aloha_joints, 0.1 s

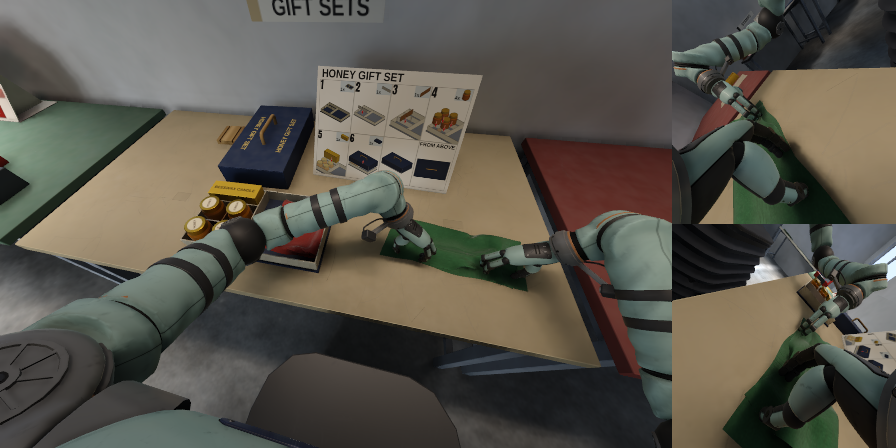R joints 25 43 0 100 120 -118 -23, 444 -287 13, 0 1 -100, 7 100 1, 46, tips 12 10 104, 17 68 105, 4 69 105. L joints 63 19 -51 85 97 -83 -12, 450 -82 13, 0 0 -100, 15 99 0, 46, tips 12 -10 104, 18 -68 105, 3 -69 105. Torso joints 202. Base. Camera 160 18 513, 56 16 -81, 22 -97 -4
[1.094, 0.323, -0.882, 1.481, 1.700, -1.452, -0.209, 0.57, 0.012, -0.010, 0.104, 0.018, -0.068, 0.105, 0.003, -0.069, 0.105, 0.438, 0.751, -0.002, 1.739, 2.102, -2.058, -0.410, 0.57, 0.012, 0.010, 0.104, 0.017, 0.068, 0.105, 0.004, 0.069, 0.105, 0.202, 0.000, 0.000, 0.000]

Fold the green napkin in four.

[1.091, 0.321, -0.884, 1.474, 1.698, -1.450, -0.215, 0.57, 0.013, -0.010, 0.104, 0.018, -0.068, 0.106, 0.004, -0.069, 0.105, 0.438, 0.747, -0.005, 1.738, 2.092, -2.058, -0.411, 0.57, 0.013, 0.010, 0.104, 0.017, 0.069, 0.105, 0.004, 0.069, 0.105, 0.201, 0.000, 0.000, 0.000]
